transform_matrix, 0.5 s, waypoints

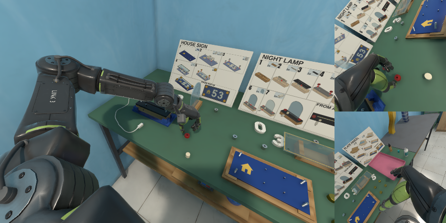R 322 -364 1107, 55 52 -65, 47 -84 -27, 96, tips 15 -12 123, 21 106 124, 4 106 125, -13 107 122, -28 104 102. L 472 246 833, 0 0 -100, -86 51 0, 33, tips 15 -23 124, 24 -71 125, 6 -71 125, -10 -41 66, -22 -39 59. Base. Head 39 41. Camera 85 52 1305, 59 47 -66, 63 -78 0
right matrix: 0.690 0.465 0.555 0.322 0.151 -0.842 0.519 -0.364 0.708 -0.274 -0.651 1.107; gripper: 0.096; thumb: 0.015 -0.012 0.123; index: 0.021 0.106 0.124; middle: 0.004 0.106 0.125; ring: -0.013 0.107 0.122; little: -0.028 0.104 0.102
left matrix: -0.506 -0.863 0.000 0.472 -0.863 0.506 0.005 0.246 -0.004 0.002 -1.000 0.833; gripper: 0.033; thumb: 0.015 -0.023 0.124; index: 0.024 -0.071 0.125; middle: 0.006 -0.071 0.125; ring: -0.010 -0.041 0.066; little: -0.022 -0.039 0.059
base: 0.000 0.000 0.000
head: 0.678 0.721

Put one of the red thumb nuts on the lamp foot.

right matrix: 0.690 0.465 0.555 0.323 0.151 -0.842 0.518 -0.363 0.708 -0.273 -0.651 1.107
left matrix: -0.483 -0.876 0.004 0.472 -0.876 0.483 -0.002 0.247 0.000 -0.005 -1.000 0.795; gripper: 0.029; thumb: 0.015 -0.027 0.124; index: 0.024 -0.067 0.125; middle: 0.006 -0.067 0.125; ring: -0.010 -0.041 0.065; little: -0.021 -0.039 0.059
